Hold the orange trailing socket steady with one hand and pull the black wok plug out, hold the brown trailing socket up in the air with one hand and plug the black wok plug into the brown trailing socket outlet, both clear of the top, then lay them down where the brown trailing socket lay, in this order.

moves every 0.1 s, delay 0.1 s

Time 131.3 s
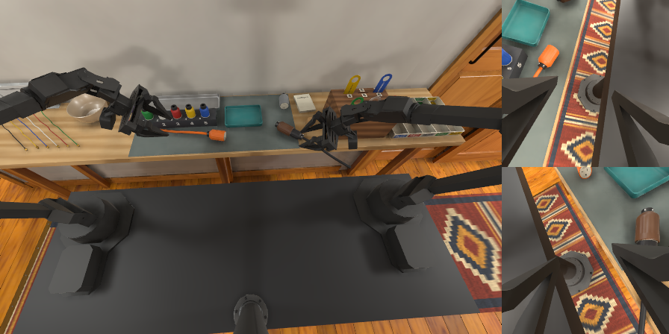C560 R544640353434574513522503598060 L441617348568573502511493401063

hold
hold
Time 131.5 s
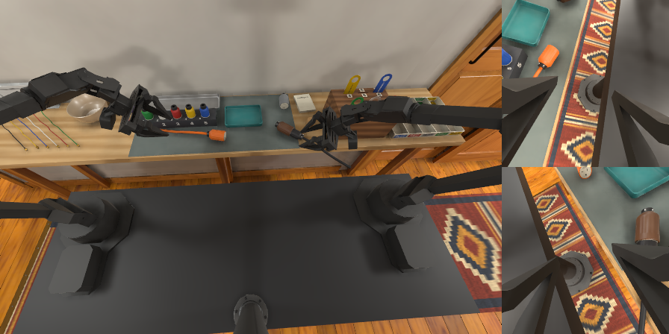C560 R544640353434574513522503598060 L441617348568573502511493401063

done
